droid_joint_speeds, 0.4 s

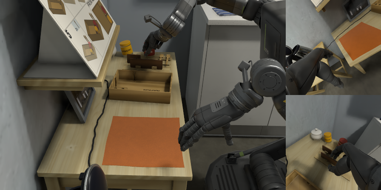R joints 112 34 -109 106 -121 103 -17, 573 -229 112, 45 -1 -89, 8 -100 5, 26, tips 15 26 124, 24 67 125, 7 68 125, -10 40 67, -22 39 60. L joints 12 63 32 124 69 -97 18, 403 431 158, 0 0 -100, -100 0 0, 96, tips 15 12 123, 21 -106 124, 4 -106 125, -13 -107 122, -28 -104 102. Torso joints 174. Base. Camera 542 985 641, 3 -85 -53, -100 -4 0

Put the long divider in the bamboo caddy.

[-0.11, 0.06, 0.00, -0.19, -0.01, 0.00, 0.23, 0.73, 0.000, 0.000, 0.000, 0.000, 0.000, 0.000, 0.000, 0.000, 0.000, 0.000, 0.000, 0.000, 0.000, 0.000, 0.000, 0.00, 0.00, 0.00, 0.00, 0.00, 0.00, 0.00, 0.00, 0.000, 0.000, 0.000, 0.000, 0.000, 0.000, 0.000, 0.000, 0.000, 0.000, 0.000, 0.000, 0.000, 0.000, 0.000, 0.000, 0.000, 0.000, 0.000]
